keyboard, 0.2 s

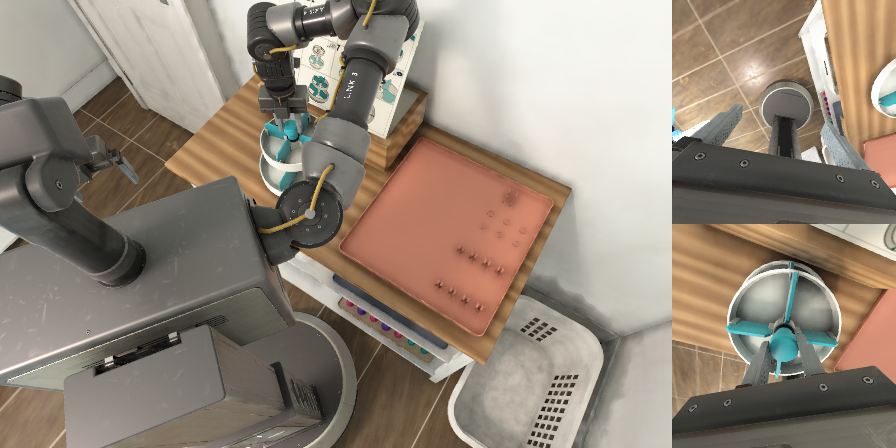R -164 793 686, 0 100 -1, 100 0 -6, 36. L -531 691 455, 0 100 0, 94 0 35, 110. Base. Camera 1003, -5 89 45, 100 6 0

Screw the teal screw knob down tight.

R> e23 x36
